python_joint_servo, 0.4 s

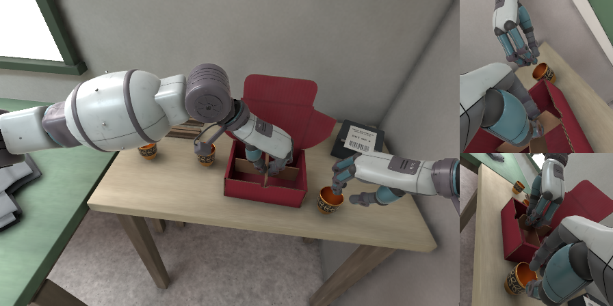R joints 33 37 1 104 81 -80 -63, 648 -310 95, 24 18 -96, 27 93 24, 17, tips 22 39 153, 30 77 155, 6 77 155. L joints 68 25 -62 105 51 -60 -15, 654 -123 86, 23 -4 -97, -23 97 -9, 0, tips 20 -49 153, 26 -66 154, 6 -67 154. Torso joints 494. Base. Camera 251 -167 522, 67 24 -70, 37 -93 3
right.servo_j([0.577, 0.651, 0.010, 1.808, 1.408, -1.399, -1.100])
right.gripper.move(0.017)
right.move_thumb(0.022, 0.039, 0.153)
right.move_index(0.030, 0.077, 0.155)
right.move_middle(0.006, 0.077, 0.155)
left.servo_j([1.183, 0.438, -1.080, 1.837, 0.890, -1.055, -0.256])
left.gripper.move(0.000)
left.move_thumb(0.020, -0.049, 0.153)
left.move_index(0.026, -0.066, 0.154)
left.move_middle(0.006, -0.067, 0.154)
torso.move(0.494)
base.move(0.000, 0.000, 0.000)

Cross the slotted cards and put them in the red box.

right.servo_j([0.577, 0.650, 0.009, 1.806, 1.408, -1.399, -1.101])
left.servo_j([1.171, 0.435, -1.098, 1.765, 0.972, -1.009, -0.315])
left.move_thumb(0.027, -0.078, 0.140)
left.move_index(0.029, -0.046, 0.146)
left.move_middle(0.006, -0.059, 0.150)
